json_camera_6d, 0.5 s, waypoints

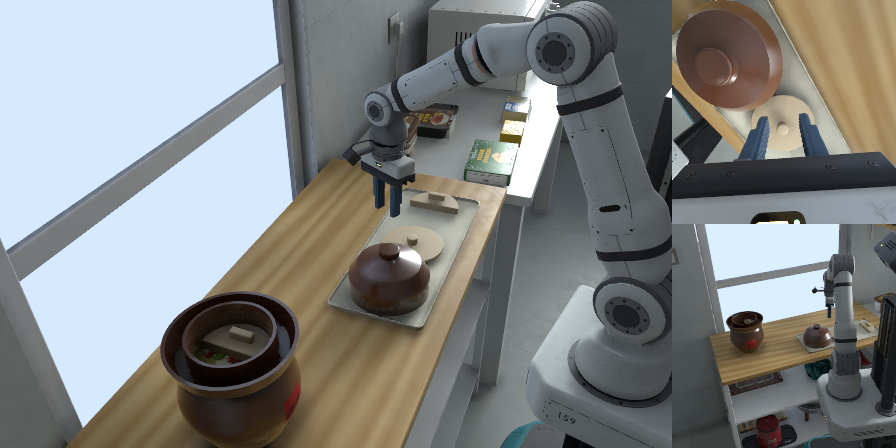R 106 -37 1258, 4 83 56, -62 -41 67, 36. Base. Camera 819, -5 -83 -56
{"arm": {"position": [0.106, -0.037, 1.258], "rotation": [-0.782, 0.375, -0.499, -0.622, -0.412, 0.665], "gripper": 0.036}, "base": [0.000, 0.000, 0.000]}

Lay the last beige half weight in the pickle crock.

{"arm": {"position": [0.179, -0.076, 1.364], "rotation": [-0.994, 0.090, -0.054, -0.095, -0.552, 0.828], "gripper": 0.036}, "base": [0.000, 0.000, -0.001]}
